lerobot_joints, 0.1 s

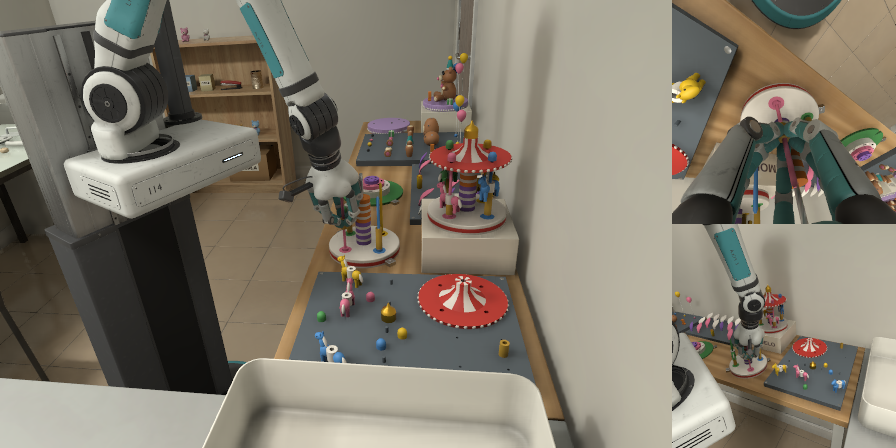R joints -29 21 138 49 22 -115, 351 246 82, -4 30 -95, -14 94 30, 10, tips 0 -12 146, 11 -3 147, 8 11 147, -8 11 147, -12 -4 146. Torso joints 722. Base. Camera 908 -453 533, -56 68 -46, 79 61 -7
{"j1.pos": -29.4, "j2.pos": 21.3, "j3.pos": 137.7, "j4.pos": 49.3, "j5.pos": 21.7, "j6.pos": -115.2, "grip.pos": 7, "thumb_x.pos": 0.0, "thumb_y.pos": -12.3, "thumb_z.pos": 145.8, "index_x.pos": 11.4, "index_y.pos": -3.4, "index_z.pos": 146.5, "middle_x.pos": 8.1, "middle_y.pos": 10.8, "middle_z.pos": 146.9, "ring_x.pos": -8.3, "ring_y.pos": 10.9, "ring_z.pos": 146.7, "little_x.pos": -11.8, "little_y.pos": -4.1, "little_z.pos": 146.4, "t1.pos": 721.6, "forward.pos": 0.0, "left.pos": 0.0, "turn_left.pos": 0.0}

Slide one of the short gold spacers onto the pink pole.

{"j1.pos": -25.3, "j2.pos": 25.7, "j3.pos": 138.3, "j4.pos": 70.3, "j5.pos": 24.2, "j6.pos": -140.1, "grip.pos": 0, "thumb_x.pos": 0.0, "thumb_y.pos": -7.7, "thumb_z.pos": 144.0, "index_x.pos": 5.3, "index_y.pos": -1.7, "index_z.pos": 143.5, "middle_x.pos": 4.8, "middle_y.pos": 5.0, "middle_z.pos": 143.5, "ring_x.pos": -4.9, "ring_y.pos": 4.1, "ring_z.pos": 142.6, "little_x.pos": -5.7, "little_y.pos": -1.4, "little_z.pos": 143.4, "t1.pos": 721.6, "forward.pos": -0.2, "left.pos": 0.2, "turn_left.pos": 0.0}
